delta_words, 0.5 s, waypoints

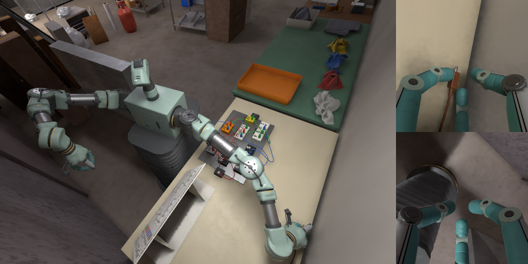R -589 719 370, 0 100 0, -89 0 45, 23, tips 0 -19 146, 17 9 147, -17 10 147. L 369 919 115, 70 65 29, 60 -76 26, 26, tips 0 21 147, 18 -11 147, -19 -11 146. Base. Camera 947, -8 80 59, 99 10 0

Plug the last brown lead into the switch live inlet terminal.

R right 0 tipaway 0 open 1t500500500i500500500m500500500 L down 12 near 2i500500500m500500500 B500500500
